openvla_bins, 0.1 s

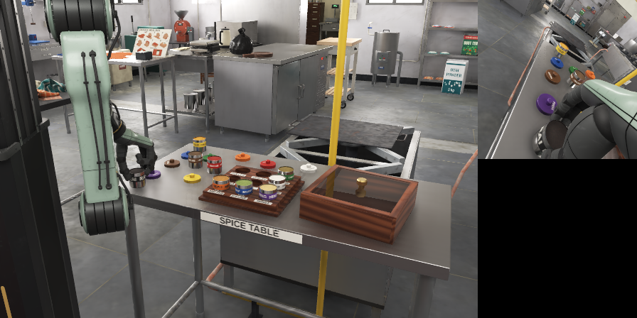R -322 41 1317, 0 93 36, 66 -27 70, 43, tips 20 24 149, 31 86 150, 8 87 150, -13 48 77. Base. Camera 558, 0 -93 -36

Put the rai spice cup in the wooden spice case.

136 119 126 128 130 129 61 128 129 128 128 126 128 128 126 128 128 128 128 128 128 128
